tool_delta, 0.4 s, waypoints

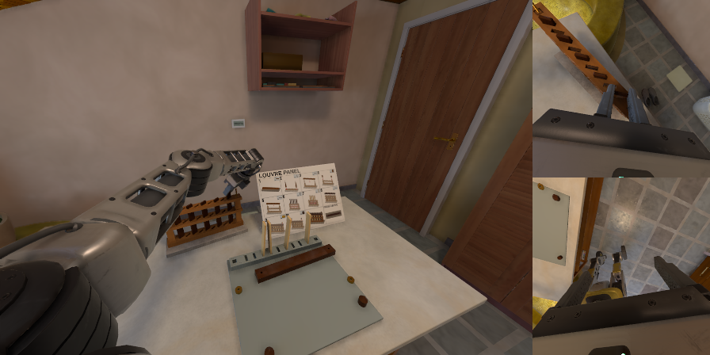R 347 172 -13, 0 100 0, 78 0 -63, 110. L -162 373 668, -55 78 28, 47 2 88, 24. Base. Head 39 25. Camera 583, 0 42 91, 100 0 0

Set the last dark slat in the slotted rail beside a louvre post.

R500499500 L488498516498499500493 B500500500
